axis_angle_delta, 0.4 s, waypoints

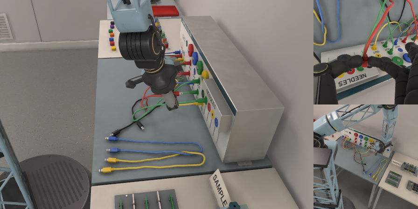R 482 -458 1046, 52 17 -84, 33 86 38, 8, tips 0 -18 159, 30 94 177, 0 14 161, -30 94 177. Camera 34 -1026 1566, 44 65 -62, 84 -54 3

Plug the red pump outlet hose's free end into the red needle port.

position: 2.8 -4.6 -4.2; rotation: -0.38 -0.50 0.78 3.2; gripper: 0.0; thumb: 0.0 2.5 -1.8; index: 0.0 0.0 0.0; middle: 0.0 -3.8 -3.1; ring: 0.0 0.0 0.0
